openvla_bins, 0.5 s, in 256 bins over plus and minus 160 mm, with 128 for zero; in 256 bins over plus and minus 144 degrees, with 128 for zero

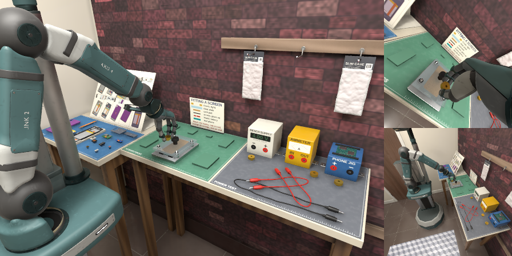R -97 32 974, 7 90 44, 57 -40 72, 19, tips 15 30 124, 24 63 125, 6 64 125. Base. Camera 533, -4 -91 -42

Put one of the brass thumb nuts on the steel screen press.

123 128 131 127 127 128 12 128 128 128 128 128 128 128 128 128 128 128 128
